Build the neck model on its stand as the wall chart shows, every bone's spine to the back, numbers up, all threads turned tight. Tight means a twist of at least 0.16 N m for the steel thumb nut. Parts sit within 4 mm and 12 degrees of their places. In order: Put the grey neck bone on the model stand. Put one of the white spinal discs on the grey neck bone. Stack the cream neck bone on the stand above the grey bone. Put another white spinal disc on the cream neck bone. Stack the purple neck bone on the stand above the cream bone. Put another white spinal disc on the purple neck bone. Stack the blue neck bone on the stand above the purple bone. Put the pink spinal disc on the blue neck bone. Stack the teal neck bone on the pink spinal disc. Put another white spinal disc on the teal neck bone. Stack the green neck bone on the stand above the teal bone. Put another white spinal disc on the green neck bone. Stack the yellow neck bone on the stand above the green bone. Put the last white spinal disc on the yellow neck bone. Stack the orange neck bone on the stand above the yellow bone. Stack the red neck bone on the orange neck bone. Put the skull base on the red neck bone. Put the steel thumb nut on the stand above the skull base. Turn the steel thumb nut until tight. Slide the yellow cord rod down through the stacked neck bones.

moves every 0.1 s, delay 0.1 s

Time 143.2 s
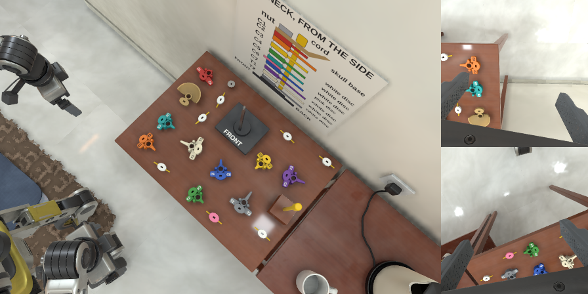C577 R434703238500600500442500582110e432661167 L396705337500600500442500581110e326663346

hold
B500500496
B500500486
B500500472
R500500499 L501500499 B500500458
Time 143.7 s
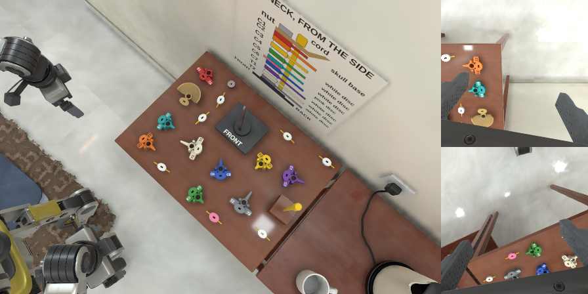C577 R434703236500600500445500583110e431661166 L399705335500600500444500583110e328663347

B500500446
R500500499 L501500499 B500500438
B500500432
R500500499 B500500428
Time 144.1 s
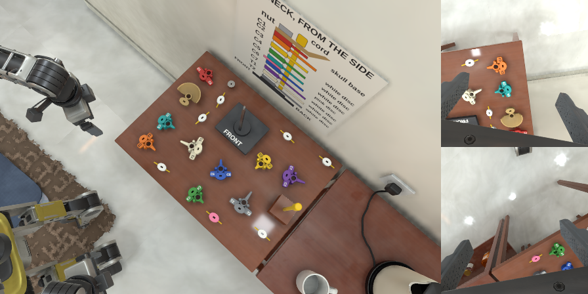C577 R432703215500600500462500592110e415661147 L418705320500600500462500592110e352663345

B500500427
B500500430
B500500435
B500500443
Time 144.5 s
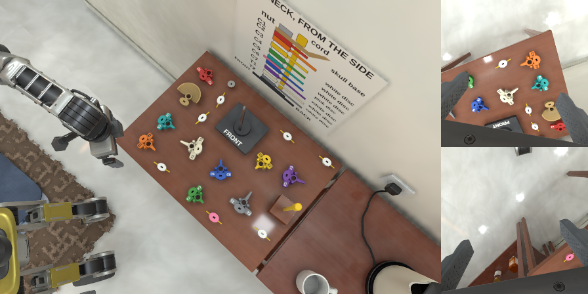C577 R428703197500600500480500598110e400661134 L434705302500600500480500598110e371663340

B500500454
R500500501 B500500466
B500500480
L500500501 B502500491
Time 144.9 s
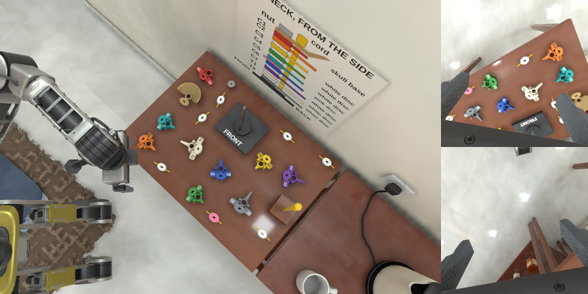C577 R422703185500600500493500600110e385661125 L442705288500600500493500600110e386663333

R501500501 L499500502 B510500491
B522500481
L502501499 B536499469
R502501499 L503501498 B548498459
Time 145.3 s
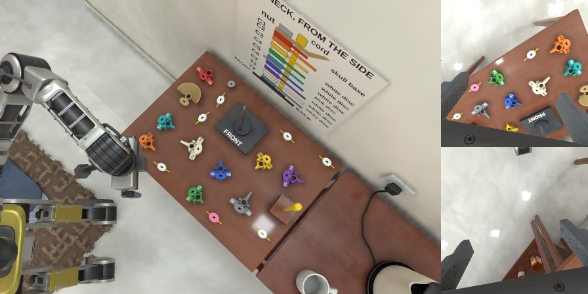C577 R426703182500600500498500600110e385661124 L450704284500600500497500600110e394663332

R501501499 B556497452
B560497448
B560497448
B556498452
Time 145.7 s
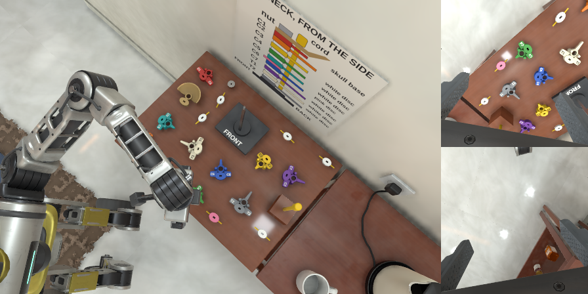C577 R443703168500600500512500599110e393661117 L482705266500600500512500599110e431663322

B548498458
B538499466
B525499477
B511500490
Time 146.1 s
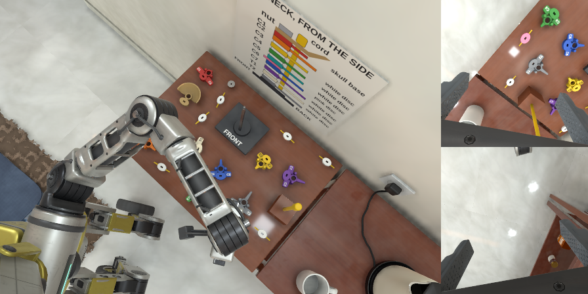C577 R455703155500600500524500597110e399661110 L505705247499600500524500597110e464663308

L498499502 B504500503
B505500514
R501500501 B511500525
B517501536
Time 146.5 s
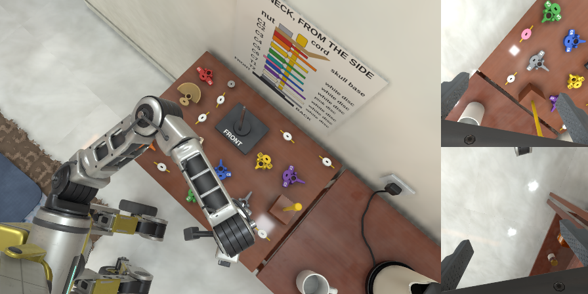C577 R460703156500600500521500598110e407661110 L507705251500600500521500598110e467663309

R502500501 L501501501 B522501547
B526501556
B529501563
B532502569
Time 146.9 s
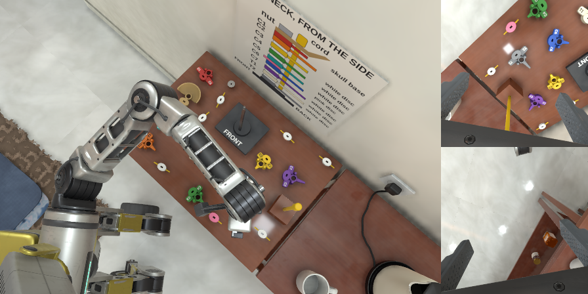C577 R481703168500600500505500600110e437660113 L512705269500600500504500600110e463663320

L500500501 B534503573
B535503576
R500500501 B536502578
B536502577
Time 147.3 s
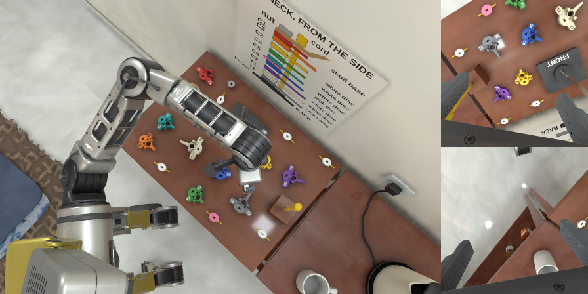C577 R504703187500600500485500599110e466660122 L515705292500600500484500599110e457663330

B534502575
B532503571
B530502565
B527502558
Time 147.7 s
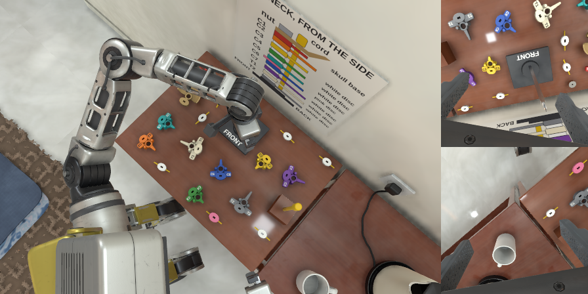C577 R527703216500600500461500592110e510660147 L511705320500600500461500592110e444663344

B522501550
B518501540
R499500499 B513500530
L501500499 B508500519
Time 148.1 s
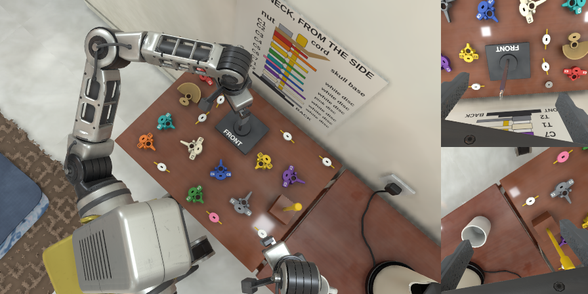C577 R535703233500600500449500586110e528660162 L506705334500600500449500586110e437663349

hold
R500499498 L500499498
hold
R500500500
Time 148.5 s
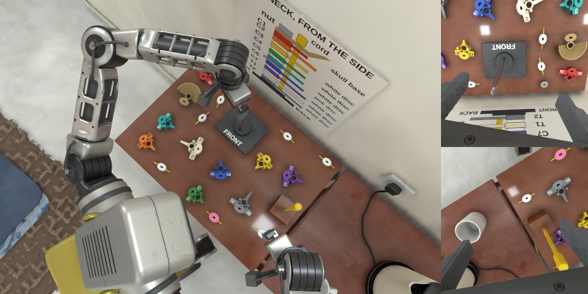C577 R536703234500600500448500586110e529661163 L506705334500600500448500585110e436663349

hold
hold
hold
R504504497499504501500 L499503496499496502489
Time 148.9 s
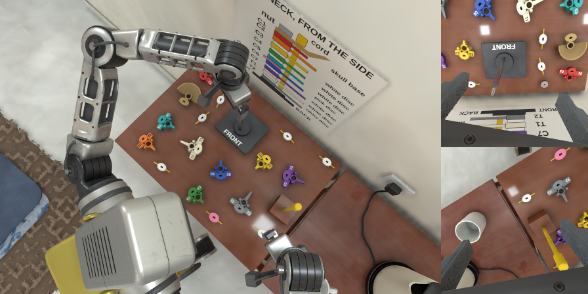C577 R536703234500600500448500586110e529661163 L506705334500600500448500585110e436663349

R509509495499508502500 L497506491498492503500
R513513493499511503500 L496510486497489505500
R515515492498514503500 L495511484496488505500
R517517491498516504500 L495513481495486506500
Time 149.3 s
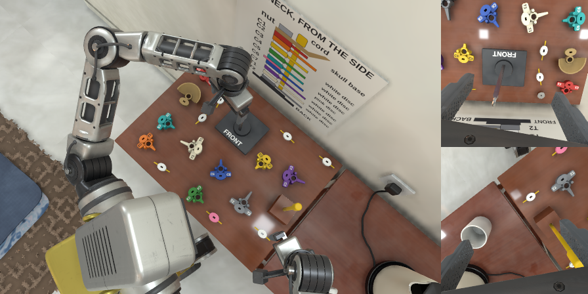C577 R540707231497600499460500592110e530663162 L504708330495600496437500578099e438663349

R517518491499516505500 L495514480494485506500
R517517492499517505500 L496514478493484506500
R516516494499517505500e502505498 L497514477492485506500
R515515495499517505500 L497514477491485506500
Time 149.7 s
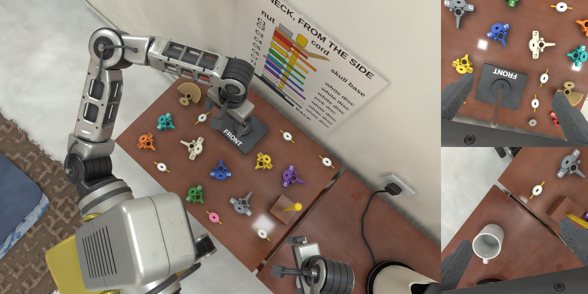C577 R547715228489599498485500599110e532667160 L503714321488598485421500562099e440665349

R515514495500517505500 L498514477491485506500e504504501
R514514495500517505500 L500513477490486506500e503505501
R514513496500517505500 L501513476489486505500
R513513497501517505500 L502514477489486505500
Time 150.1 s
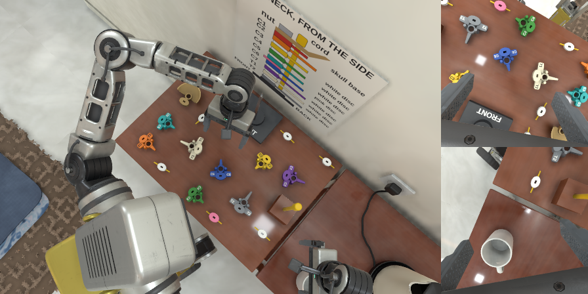C577 R555722226479598502514500599110e534671160 L502721309485593466408500540099e442668350

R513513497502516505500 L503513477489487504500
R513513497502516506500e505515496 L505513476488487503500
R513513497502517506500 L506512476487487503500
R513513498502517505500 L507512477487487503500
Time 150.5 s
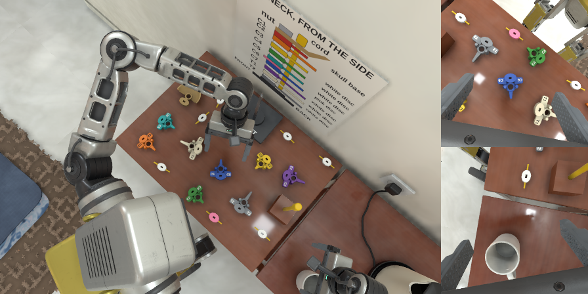C577 R560727224473596511538500592110e535676158 L504726299488584447402500521099e443673352

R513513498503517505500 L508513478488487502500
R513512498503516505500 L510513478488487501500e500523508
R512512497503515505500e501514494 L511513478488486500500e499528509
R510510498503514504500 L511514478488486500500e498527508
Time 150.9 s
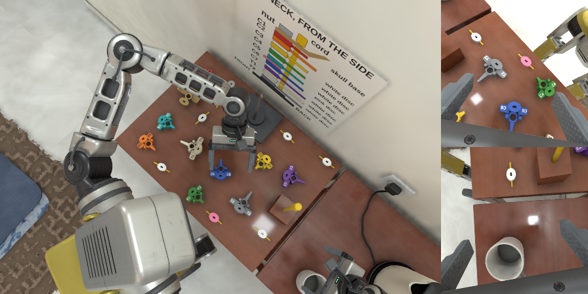C577 R565732224470593521557500582110e536679157 L508731290497574433400500504099e444680355

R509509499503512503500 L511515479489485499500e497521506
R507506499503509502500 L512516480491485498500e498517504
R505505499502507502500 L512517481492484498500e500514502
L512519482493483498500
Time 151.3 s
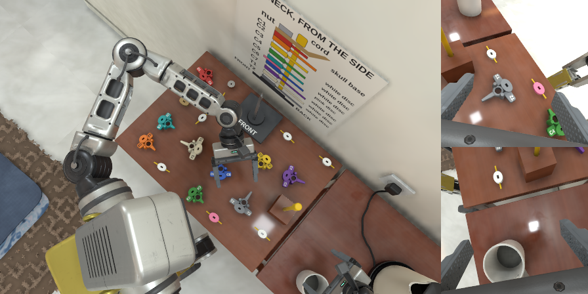C577 R569736223470590530570500571110e536684155 L513738281515563424402500481099e443689357

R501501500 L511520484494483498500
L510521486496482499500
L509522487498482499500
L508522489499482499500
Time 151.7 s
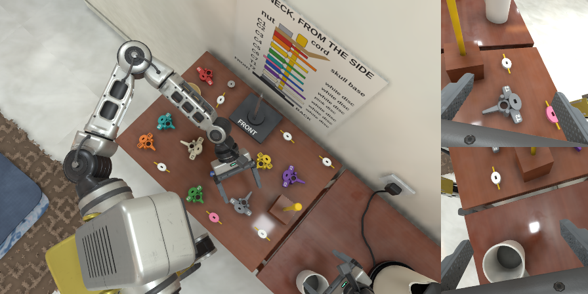C577 R569736223469590531571500570110e536684155 L518747274536557426410500456099e444693357

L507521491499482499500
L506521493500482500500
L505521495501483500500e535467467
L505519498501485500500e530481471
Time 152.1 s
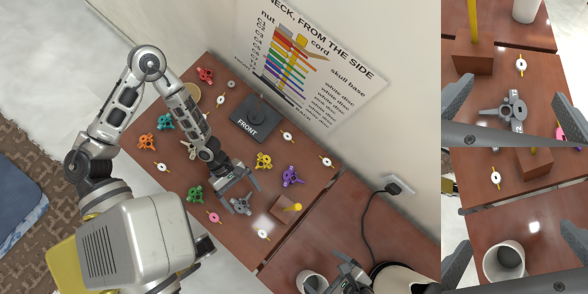C577 R569736223469590531571500570110e536684155 L521757270555556438425499434099e455681349

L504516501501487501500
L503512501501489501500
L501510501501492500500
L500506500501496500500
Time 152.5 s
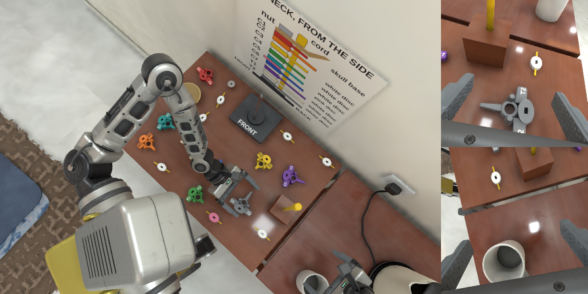C577 R569736223469590531571500570110e536684155 L522763270565557449439500421099e465676339

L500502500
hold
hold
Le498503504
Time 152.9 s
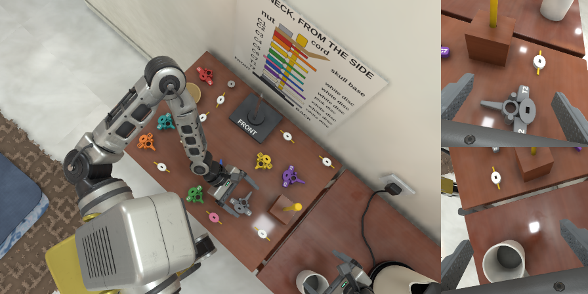C577 R569736223469590531571500570110e536684155 L522764270566558451440500420099e467676337

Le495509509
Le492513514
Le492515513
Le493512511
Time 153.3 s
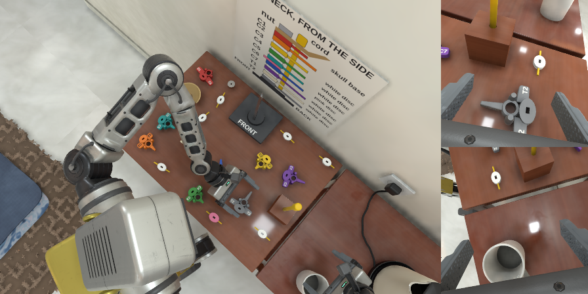C577 R569736223469590531571500570110e536684155 L522764270566558451440500420099e465679340

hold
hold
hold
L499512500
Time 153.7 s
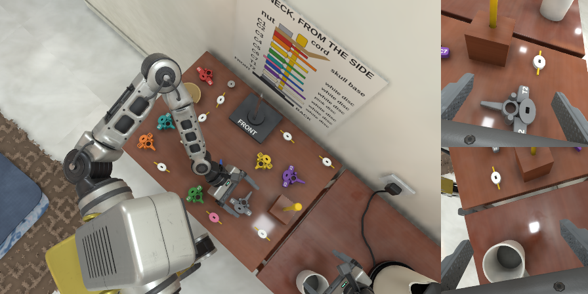C577 R569736223469590531571500570110e536684155 L522764270566558451440500420099e464682343

L499524500
L499526500
L500521500
L500515500
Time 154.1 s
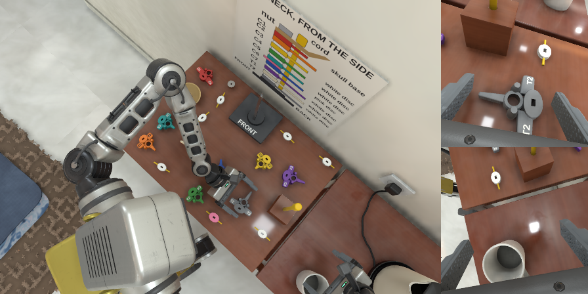C577 R569736223469590531571500570110e536684155 L522774270566558451440500420099e465692344

L500510500
hold
L500501500
L500500500500501500478
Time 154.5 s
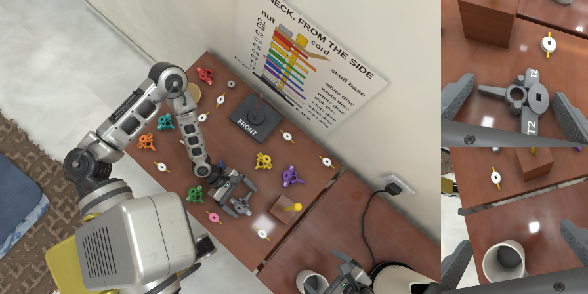C577 R569736223469590531571500570110e536684155 L522777270566558451440500420099e466694344

hold
hold
hold
L500498500
L500491500500500500493
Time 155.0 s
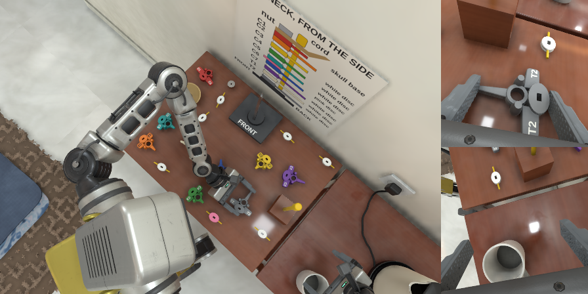C577 R569736223469590531571500570110e536684155 L522777270565558451439500420084e465695344

L500481500499500499500
L500473500498501497500e490482506
L499466502496503495500e482486511
L498459505493506492500
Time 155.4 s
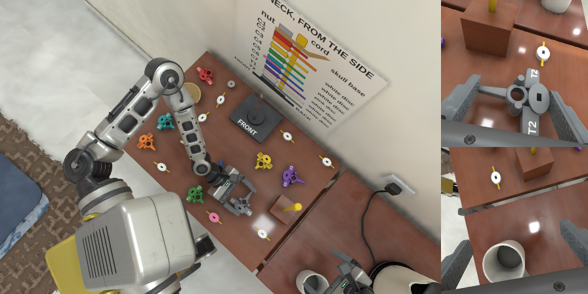C577 R569736223469590531571500570110e536684155 L522770270566556449439500421084e463689345

L497452509490508490500
L495449513490509490500
L495448517491509491500
L494450521493508493500
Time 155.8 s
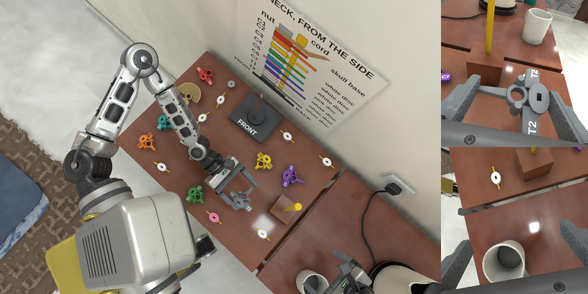C577 R569736223469590531571500570110e536684155 L520747275566538435430499429084e438695360

L494452525496506495500
L494453528498505498500
L494455529500504501500
L495459532503503502500
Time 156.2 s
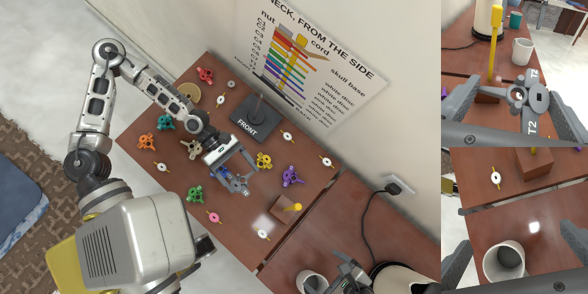C577 R569736223469590531571500570110e536684155 L517726286561531427424500435084e421698363

L497463536504501503500
L500467541505499505500
L502472545507498506500
L505479548507497506500e497484498
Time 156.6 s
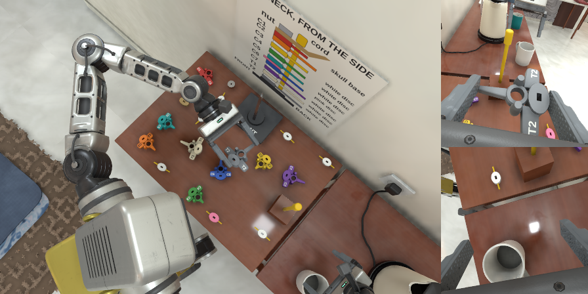C577 R569736223469590531571500570110e536684155 L516710303559539429423500436084e414692362

L508486551507496506500
L511493549506495506500
L512499545506495505500
L511503538505495504500
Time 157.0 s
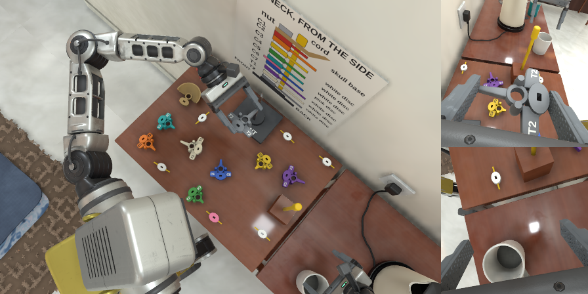C577 R569736223469590531571500570110e536684155 L519704322559550436427500432084e415688362

L510506531504495503500
L507509521502496502500
L504509512502498502500
L502506505501499501500
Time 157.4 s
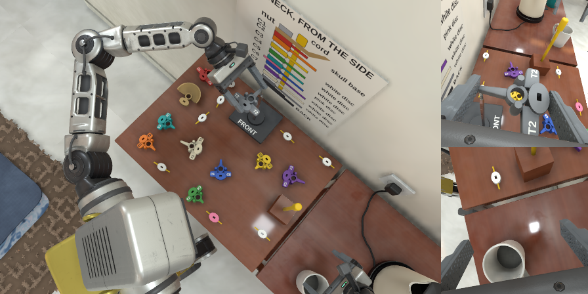C577 R569736223469590531571500570110e536684155 L523707336560556443431500427084e419688362

hold
hold
L500500500
L501500501
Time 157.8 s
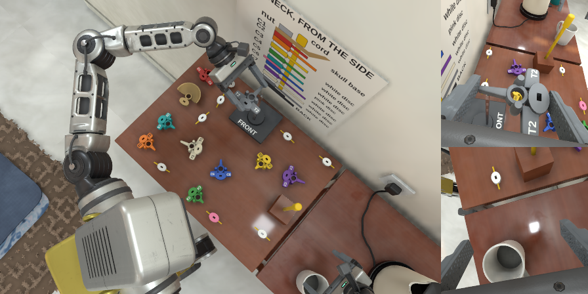C577 R569736223469590531571500570110e536684155 L523708337560557444432500427084e419688362

L506498505500499500500
L512496509
L516497513500499500500
L519498515500498500500e518495497
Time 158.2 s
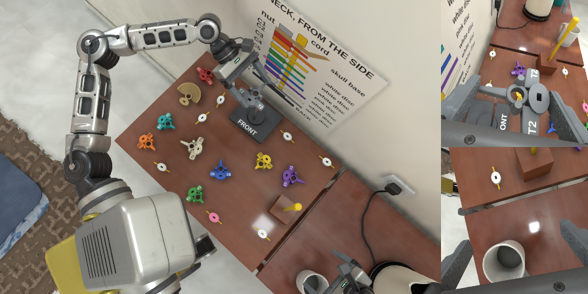C577 R569736223469590531571500570110e536684155 L528707341561557445433500426084e424688361

L518500515500497500500
L515502513
L511504510
L508503507501499500500
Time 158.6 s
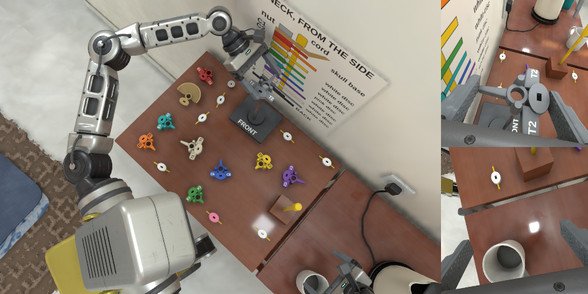C577 R569736223469590531571500570110e536684155 L534708346562557446435500424084e429687360

L504501503
L501500501
hold
hold
L500501501499499499500
